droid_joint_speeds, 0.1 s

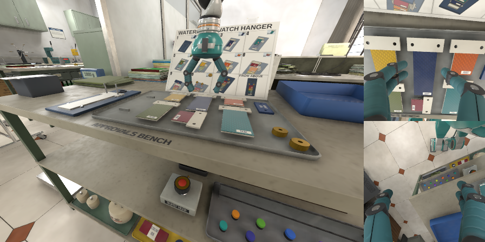R joints 116 94 -39 137 134 -107 -8, 286 -240 256, 0 -1 -100, 0 100 -1, 126, tips 0 -75 146, 12 74 147, -12 74 147. L joints -48 141 67 94 -70 70 -27, 515 282 55, -1 0 -100, 38 -93 0, 68, tips 0 43 145, 12 -42 146, -12 -42 146. Torso joints 368. Base. Camera 161 61 139, 66 60 -45, 67 -74 0

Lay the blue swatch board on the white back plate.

[0.00, 0.00, 0.00, -0.01, -0.01, 0.00, 0.00, 0.00, 0.000, 0.000, 0.000, 0.000, 0.000, 0.000, 0.000, 0.000, 0.000, -0.14, 0.10, -0.09, -0.06, -0.04, -0.21, -0.01, 0.48, 0.000, 0.000, 0.000, 0.000, 0.013, 0.000, 0.000, 0.000, 0.000, 0.000, 0.000, 0.000, 0.00]
